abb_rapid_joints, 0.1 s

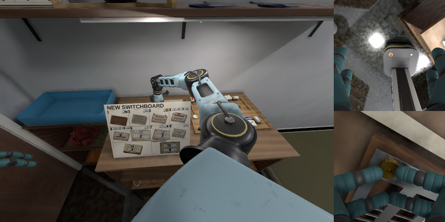R joints 80 61 -107 54 -74 66 12, 508 -513 42, 3 7 -100, -92 38 0, 13, tips 18 -15 107, 19 14 106, -19 7 104, -19 -7 104. L joints 118 30 -115 84 -65 83 -42, 523 142 271, 0 0 -100, 0 -100 0, 112, tips 19 66 131, 19 -66 131, -19 -66 131, -19 66 131. Torso joints 704. Base. Head -54 46. Camera 100 -66 626, 40 -57 -72, -81 -58 0
T_ROB_R: MoveAbsJ [80.3,60.7,-106.9,54.2,-73.8,65.6,12.3], vmax, fine, tool0;
T_ROB_R: g_MoveTo 12.9;
T_ROB_R: Set_thumb [18.4,-14.8,106.9];
T_ROB_R: Set_index [18.6,14.3,106.5];
T_ROB_R: Set_middle [-18.6,6.8,104.4];
T_ROB_R: Set_ring [-18.6,-7.3,104.2];
T_ROB_L: MoveAbsJ [117.5,29.8,-114.7,84.3,-65.3,83.0,-42.2], vmax, fine, tool0;
T_ROB_L: g_MoveTo 111.7;
T_ROB_L: Set_thumb [18.6,66.1,131.0];
T_ROB_L: Set_index [18.6,-66.1,131.0];
T_ROB_L: Set_middle [-18.6,-66.1,131.0];
T_ROB_L: Set_ring [-18.6,66.1,131.0];
Set_torso [704.0];
Set_base [0.0,0.0,0.0];
Set_head [-54.4,45.8];

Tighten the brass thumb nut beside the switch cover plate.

T_ROB_R: MoveAbsJ [79.9,60.4,-107.1,53.7,-73.5,64.0,24.4], vmax, fine, tool0;
T_ROB_R: g_MoveTo 0.0;
T_ROB_R: Set_thumb [18.4,-13.2,107.3];
T_ROB_R: Set_index [18.6,12.4,107.0];
T_ROB_R: Set_middle [-18.6,11.2,106.8];
T_ROB_R: Set_ring [-18.6,-11.8,106.7];
T_ROB_L: MoveAbsJ [117.5,29.6,-114.7,84.1,-65.3,83.1,-42.2], vmax, fine, tool0;
Set_head [-54.2,45.8];
